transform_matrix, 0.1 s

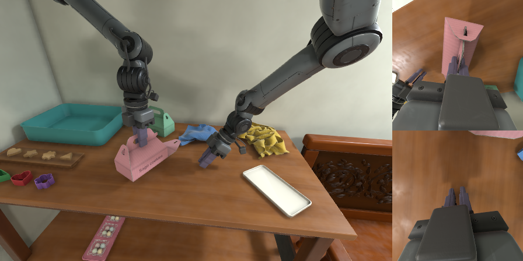R 363 -143 23, -18 55 -82, 95 31 0, 14. L 285 63 139, 0 0 -100, 45 89 0, 6. Base. Camera -198 -188 474, 87 12 -48, 16 -99 4
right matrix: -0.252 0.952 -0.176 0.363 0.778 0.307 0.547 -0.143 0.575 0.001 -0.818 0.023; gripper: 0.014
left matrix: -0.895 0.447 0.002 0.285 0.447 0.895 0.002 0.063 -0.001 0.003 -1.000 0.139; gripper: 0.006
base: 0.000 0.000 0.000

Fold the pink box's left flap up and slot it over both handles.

right matrix: -0.252 0.952 -0.175 0.363 0.779 0.307 0.547 -0.143 0.575 0.001 -0.818 0.023
left matrix: -0.686 0.728 0.002 0.289 0.728 0.686 0.001 0.064 -0.001 0.002 -1.000 0.140; gripper: 0.004
